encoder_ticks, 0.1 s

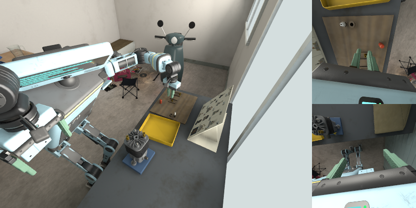R joints 28 131 47 116 -37 98 -130, 336 -272 1125, 0 0 -100, 0 -100 0, 110. L joints 129 64 -90 98 93 -94 -79, 524 391 865, 0 -1 -100, -92 38 0, 19. Torso joints 300. Base. Camera 677 -371 1484, -24 70 -67, 95 33 0
2362,3536,2578,3362,1626,3167,565,110,3516,2776,1022,3162,3108,979,1155,19,300,0,0,2048

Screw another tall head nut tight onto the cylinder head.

2362,3536,2577,3362,1626,3167,565,110,3493,2806,1024,3121,3092,995,1187,19,300,0,0,2048
